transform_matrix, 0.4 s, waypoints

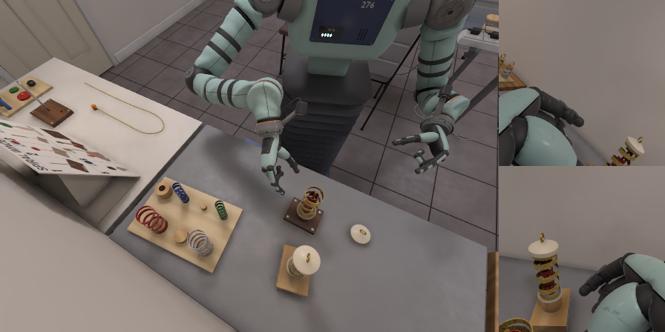R 527 -109 206, 30 63 -71, 90 -44 0, 38, tips 12 5 105, 13 74 105, 5 37 62. L 447 156 244, 43 -89 -11, -90 -44 1, 47, tips 13 2 105, 13 -79 106, 5 -37 62. Camera 784 -149 681, -51 -11 -85, -16 99 -3
right matrix: 0.313 0.899 0.305 0.527 0.639 -0.437 0.633 -0.109 0.703 -0.004 -0.711 0.206; gripper: 0.038; thumb: 0.012 0.005 0.105; index: 0.013 0.074 0.105; middle: 0.005 0.037 0.062
left matrix: 0.057 -0.899 0.434 0.447 -0.095 -0.438 -0.894 0.156 0.994 0.010 -0.110 0.244; gripper: 0.047; thumb: 0.013 0.002 0.105; index: 0.013 -0.079 0.106; middle: 0.005 -0.037 0.062

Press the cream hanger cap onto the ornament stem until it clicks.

right matrix: 0.325 0.897 0.301 0.548 0.632 -0.443 0.636 -0.181 0.704 -0.017 -0.710 0.235; index: 0.013 0.073 0.105
left matrix: 0.210 -0.868 0.450 0.485 -0.329 -0.496 -0.803 0.162 0.920 0.021 -0.390 0.169; gripper: 0.044; thumb: 0.013 -0.002 0.105; index: 0.013 -0.076 0.106
